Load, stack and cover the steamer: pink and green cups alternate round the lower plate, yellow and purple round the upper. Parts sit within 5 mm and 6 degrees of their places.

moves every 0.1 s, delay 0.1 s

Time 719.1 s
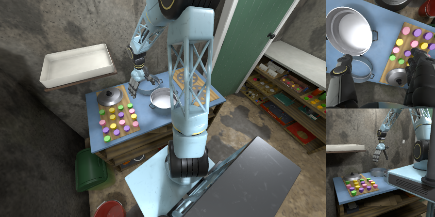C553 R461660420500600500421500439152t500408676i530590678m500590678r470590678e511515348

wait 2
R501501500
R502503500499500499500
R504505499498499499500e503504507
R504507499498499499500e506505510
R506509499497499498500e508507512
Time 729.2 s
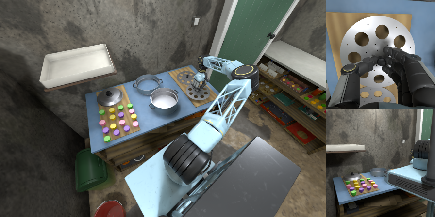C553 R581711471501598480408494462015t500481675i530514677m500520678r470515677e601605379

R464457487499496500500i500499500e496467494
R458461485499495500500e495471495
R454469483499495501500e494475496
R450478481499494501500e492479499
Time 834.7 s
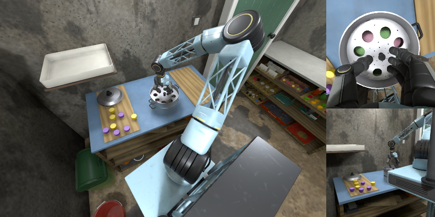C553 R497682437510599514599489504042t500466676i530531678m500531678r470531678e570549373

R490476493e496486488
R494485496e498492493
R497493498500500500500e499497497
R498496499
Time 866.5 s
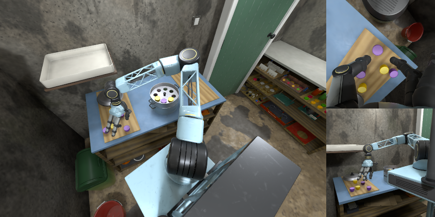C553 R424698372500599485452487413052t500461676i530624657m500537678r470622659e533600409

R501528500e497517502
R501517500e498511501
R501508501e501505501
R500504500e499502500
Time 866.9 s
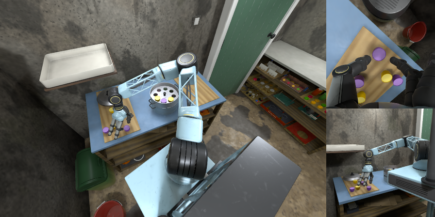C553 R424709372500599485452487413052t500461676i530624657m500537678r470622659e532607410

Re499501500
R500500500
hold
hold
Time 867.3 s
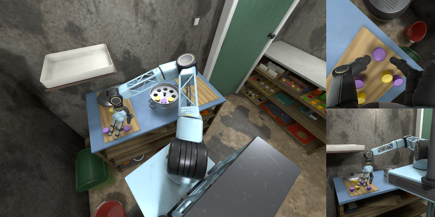C553 R424710372500599485452487413052t500461676i530624657m500537678r470622659e532608411

R500505499
R500511498
R500517499e495511501
R500519500t500502500m500498500r500503497e495513501
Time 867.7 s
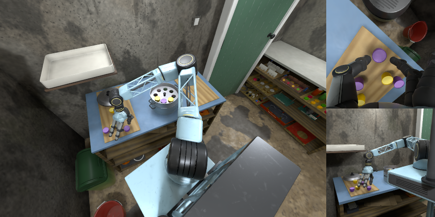C553 R424713371499599485452487413052t500461676i530624657m500537678r470622659e531609411

R500517500i500500501m500497499r500502498e497511501
R501512500t500504499i500496504m500494499r500499500e497507500
R501506500t500502500i500501500m500498500r500503497e499504500
Rt500503499i500498501m500496499r500503497e499502500
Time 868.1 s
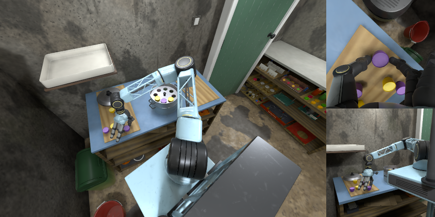C553 R425718371500599485452487413046t500464676i530623658m500532678r470618662e530613411

R500499500500500500500t500501500i500502498m500501500r500503497
Rt500501500m500499500r500506495
R499500500
Rt500502500i500501499m500496500r500504496
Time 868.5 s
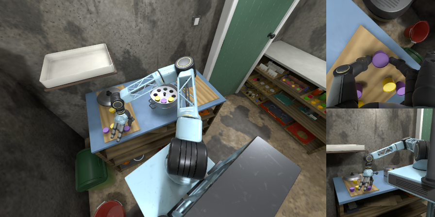C553 R425719371500599485452487413045t500464676i530621660m500533678r470620662e530613411

R500500500i500498501r500499501
R500499500t500503499i500497502m500496499r500496503
R500494500i500498501m500496499r500498502
R500485500i500501499r500498501e502492499
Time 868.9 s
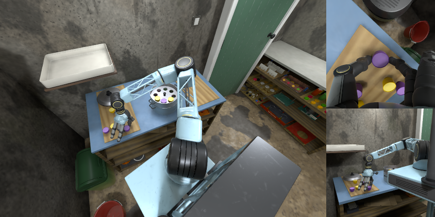C553 R424718371500599485452487413043t500465676i530615665m500531678r470619662e530613411

R500471500t500503500i500503498r500497503e505485498
R501458500e505476496
R501448500r500496503e506469494
R502443501500499500500r500498501e509468493
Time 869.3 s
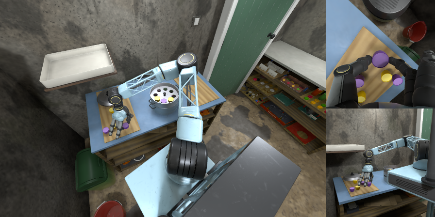C553 R425705372500599485452487413042t500465676i530615665m500531678r470616665e532607410

R507443505500498500500e515470492
R514446510500496499500r500498501e522472491
R525454517499494499500r500497502e531478489
R534463523499492499500e540485488
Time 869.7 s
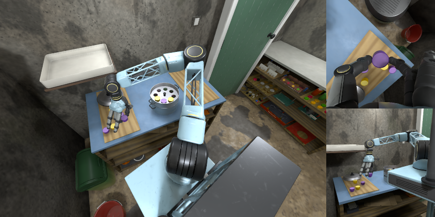C553 R429682374500599486456488411042t500465676i530617664m500531678r470613666e538594407

R542476529499491500500e546494487
R546488532500489500500e547500486
R548497533500489499500e546506486
R548501533500489499500e545507485
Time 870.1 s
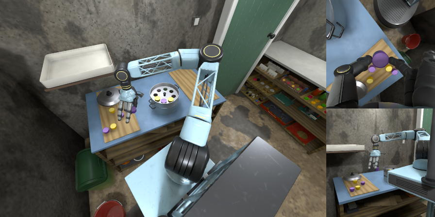C553 R446674386502599486469487406042t500465676i530617664m500531678r470611668e556591402

R548503534500489499500e541509485
R548503534500488499500e540509484
R548502534500489499500e539506482
R549503533500489499500e536506481
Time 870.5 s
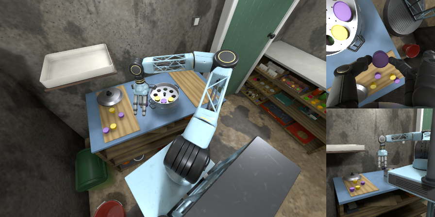C553 R466675400504599486484487402042t500465676i530617664m500531678r470611668e574595395

R549503533500489499500e534506481
R548503533500488499500e531507482
R548502534501489500500e527506482
R548503533501489500500e525506482
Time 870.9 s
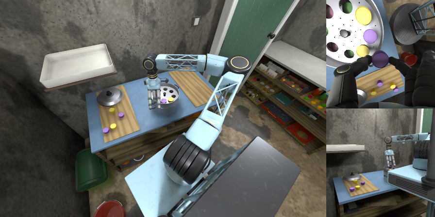C553 R486676413507599486500486401042t500465676i530617664m500531678r470611668e588598387

R548503534501489499500e525505482
R548502533501489499500e521506484
R547503533500489499500e519505485
R545505531500489499500e516506487
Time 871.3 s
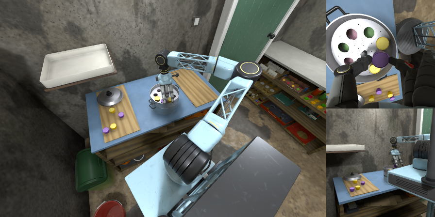C553 R505677427508599488516487402042t500465676i530617664m500531678r470611668e599601380

R534513524501492499500e512509491
R522521516501495500500
R510521507
R503515503
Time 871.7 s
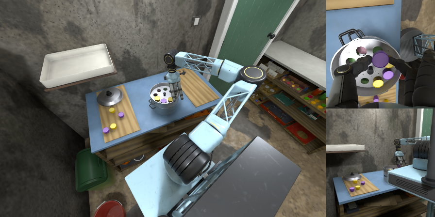C553 R518682436509599489526487404042t500465676i530617664m500531678r470611668e604605376

R499509500501500499500
R499505500
hold
hold
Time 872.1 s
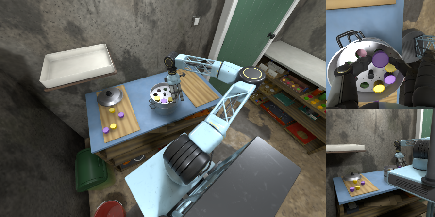C553 R518686436510599489526487404042t500465676i530617664m500531678r470611668e604606376

hold
R500502500
R500506501
R500509501e499507502
R500509501t500502500m500497500e501509501
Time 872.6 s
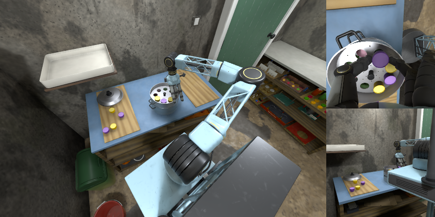C553 R518687436510599490526487404042t500465676i530617664m500531678r470611668e604607376

R500508500t500501500m500499500
R500506500t500499500m500501500
hold
R500501500t500499500m500501500
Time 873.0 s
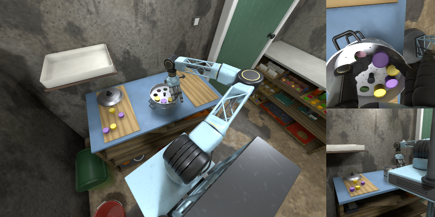C553 R518691436510599489526487404044t500465676i530617664m500532678r470611668e604610377

Rt500498500m500501500
hold
R500500500
R500499500
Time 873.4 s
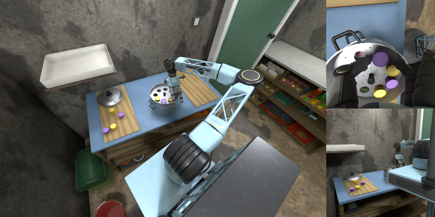C553 R518691436510599490526487404047t500463676i530617664m500533678r470611668e604610377

R500494500
R499486500
R497475498i500501499m500501500r500502498e500488498
R492468494i500505496m500502500r500508494e498485499
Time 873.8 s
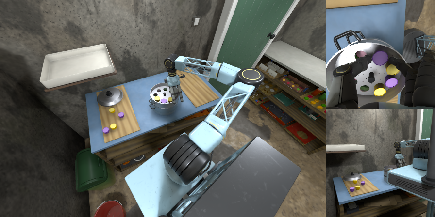C553 R518689436510599490526487404047t500463676i530617664m500533678r470611668e604608376

R479474484499501501500t500498500i500506495m500503500r500511492e494488503
R466484474499502501500i500505496m500503500r500510493e489491508
R457494468499502501500i500505495r500507495e488498511
R455499466499502502500r500503497e485498513
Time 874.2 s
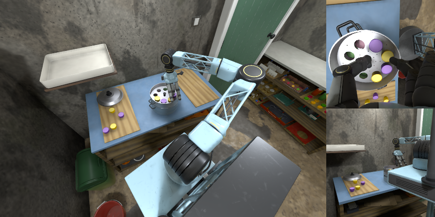C553 R510678430509599489525487404051t500462676i530621660m500536678r470621660e602603378

R454502465499502502500i500503497e483500515
R454502465499502502500i500503497r500503497e481500516
R453501464499502502500i500503497e478502518
R453501464499502503500r500505496e476502518
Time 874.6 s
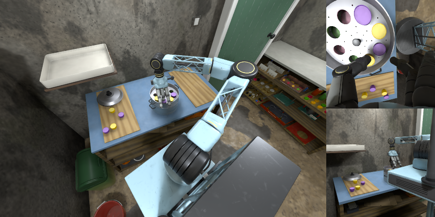C553 R492678416507599489522488403052t500461676i530620661m500537678r470620661e595602384

R453501465499502503500i500503497r500505496e473502519
R454501465499502502500i500506494r500503497e470502520
R454501465499502502500e469502520
R454502465499502503500e466501519
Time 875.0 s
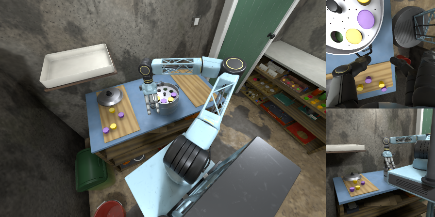C553 R473678402504599488520488403052t500461676i530618663m500537678r470624657e583602392

R454501465499502503500r500503497e464501519
R453501465499502503500e461501519
R453501465499502502500e458502519
R454502465499502502500e456500517
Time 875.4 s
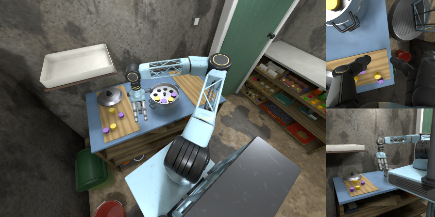C553 R453679388500599487517488402052t500461676i530619662m500537678r470622659e568602400

R454501465499502503500e455501515
R454501465500503503500e454502514
R453504468e449502513
R451508472499502502500e446504511
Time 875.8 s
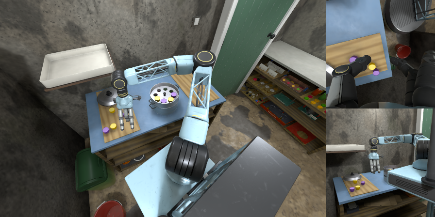C553 R434679373497599487514487402052t500461676i530619662m500537678r470622659e548601406

R450515481499501502500e446509509
R450523489e449516508
R451530498500500502500e452521506
R452533504e456524504
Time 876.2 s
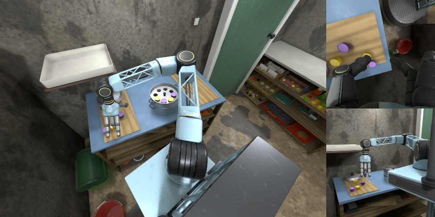C553 R414685364496599486512487402052t500461676i530619662m500537678r470622659e525604411

R454534507e455524501
R455535507e456523499
R460532506e463520498
R468528505e470517497
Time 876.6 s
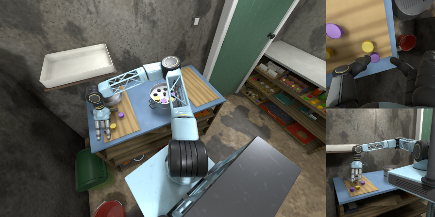C553 R395699366496599486512486402052t500461676i530619662m500537678r470622659e506614411

R481521504e482514498
R492515503
R499508502
R501505501
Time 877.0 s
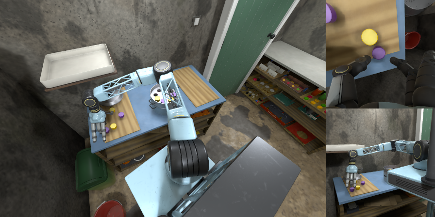C553 R386709367495599486512487402052t500461676i530619662m500537678r470622659e498620410

hold
R500500500
hold
hold
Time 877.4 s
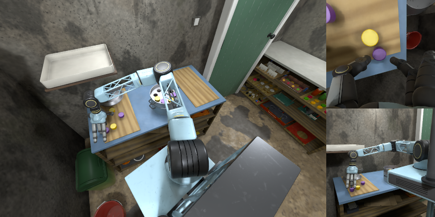C553 R386710367495599486512487402052t500461676i530619662m500537678r470622659e498620410

R501505500
R502511499
R502517499
R501519500t500502500m500498500r500502498e500512501
R501517501e501513500
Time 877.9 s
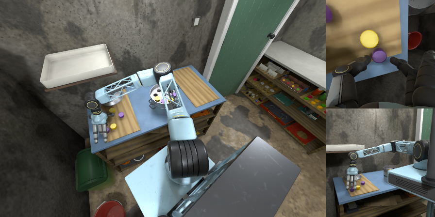C553 R386714367495599486512487402052t500461676i530619662m500537678r470622659e498622410

R500513500t500504499i500503497m500495499r500499500
R500506500t500502500i500506495m500498500r500503497
Rt500503499i500505496m500496499r500503498
Rt500501500i500506494m500500501r500506495
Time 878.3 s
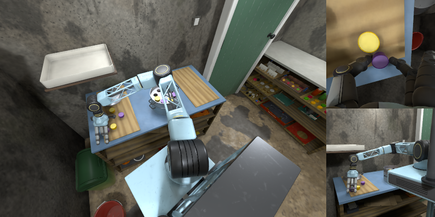C553 R386719367495599486512487402047t500464676i530618662m500533678r470619662e497626411

Rt500504500m500497500
Rm500496500
Rt500504500m500495500
Rt500501500i500499501m500496499r500499500
